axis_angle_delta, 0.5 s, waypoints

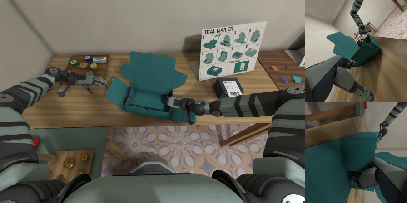R 500 -116 19, 60 2 -80, 17 97 15, 0, tips 10 32 104, 17 41 105, 7 43 105, -11 46 102. L 552 289 91, 5 -38 -92, -12 92 -38, 81, tips 13 11 103, 17 -86 105, 3 -90 106, -10 -90 102. Base. Head -1 58. Camera 122 -1 643, 53 -1 -85, -2 -100 0

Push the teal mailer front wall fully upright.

right position: -0.1 -0.2 -0.7; rotation: -0.83 -0.53 0.17 0.9; thumb: 0.6 2.9 -1.5; index: -0.2 -1.8 -1.0; middle: -0.3 -1.0 -0.6; ring: 0.1 -0.3 -0.1
left position: 0.0 0.0 0.0; thumb: 0.0 0.0 0.0; index: 0.0 -0.3 -0.1; middle: 0.0 0.0 0.0; ring: 0.0 0.0 0.0
base: 0.0 0.0 0.0
head: 0.1 0.0
